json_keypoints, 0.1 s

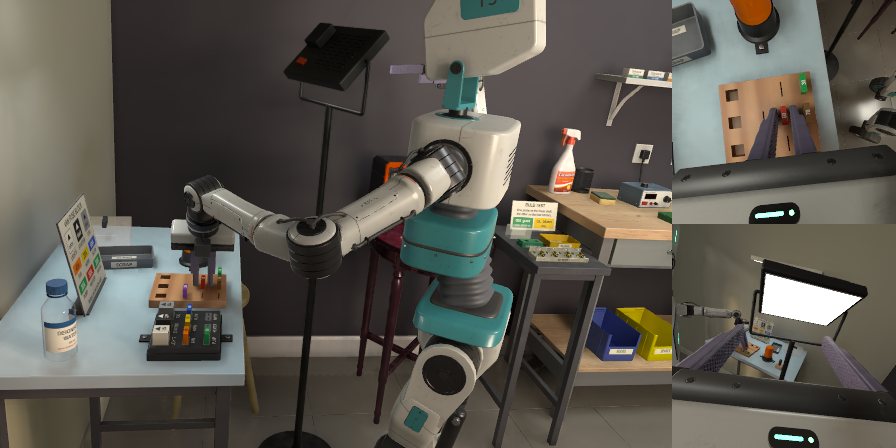R 293 -346 505, 58 81 -7, 81 -58 8, 128. L 521 323 38, 23 -35 -91, -84 -54 0, 20. Base. Camera -163 1311 597, 34 -89 -32, -92 -39 10
{"right": {"points": [223.3, -443.3, 513.0, 233.5, -303.4, 498.6, 353.5, -389.2, 510.6]}, "left": {"points": [493.8, 364.6, 146.9, 504.2, 312.0, 37.7, 537.7, 333.6, 37.8]}, "base": [0.0, 0.0, 0.000]}

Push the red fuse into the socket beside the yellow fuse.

{"left": {"points": [493.7, 364.6, 147.1, 512.4, 317.5, 37.9, 529.2, 328.3, 37.9]}, "base": [-0.1, 0.0, 0.000]}
